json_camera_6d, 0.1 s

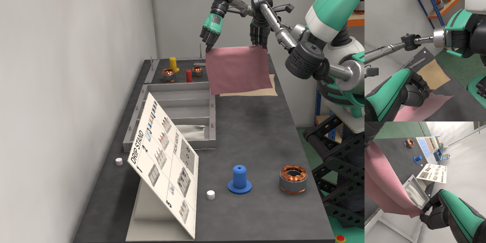R 105 -297 1783, -36 82 45, -6 46 -89, 0, tips 15 40 124, 16 55 125, 7 44 65, -10 42 58, -22 41 53. L 331 -305 1764, 7 88 46, -13 47 -87, 0, tips 15 -46 122, 19 -58 125, 3 -58 125, -13 -52 121, -27 -54 109. Base. Camera 845, -7 -88 -46
{"right": {"position": [0.105, -0.297, 1.783], "rotation": [0.930, 0.351, 0.114, -0.065, 0.459, -0.886], "gripper": 0.000, "thumb": [0.015, 0.040, 0.124], "index": [0.016, 0.055, 0.125], "middle": [0.007, 0.044, 0.065], "ring": [-0.010, 0.042, 0.058], "little": [-0.022, 0.041, 0.053]}, "left": {"position": [0.331, -0.305, 1.764], "rotation": [0.989, 0.000, -0.149, -0.132, 0.466, -0.875], "gripper": 0.000, "thumb": [0.015, -0.046, 0.122], "index": [0.019, -0.058, 0.125], "middle": [0.003, -0.058, 0.125], "ring": [-0.013, -0.052, 0.121], "little": [-0.027, -0.054, 0.109]}, "base": [0.000, 0.000, 0.000]}

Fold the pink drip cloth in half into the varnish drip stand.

{"right": {"position": [0.105, -0.297, 1.783], "rotation": [0.930, 0.350, 0.113, -0.065, 0.459, -0.886], "gripper": 0.000, "thumb": [0.016, 0.046, 0.122], "index": [0.017, 0.050, 0.123], "middle": [0.007, 0.044, 0.065], "ring": [-0.010, 0.043, 0.057], "little": [-0.021, 0.041, 0.053]}, "left": {"position": [0.331, -0.305, 1.764], "rotation": [0.989, 0.000, -0.149, -0.132, 0.466, -0.875], "gripper": 0.000, "thumb": [0.019, -0.072, 0.108], "index": [0.020, -0.039, 0.117], "middle": [0.004, -0.048, 0.121], "ring": [-0.013, -0.052, 0.121], "little": [-0.028, -0.055, 0.109]}, "base": [0.030, -0.005, 0.000]}
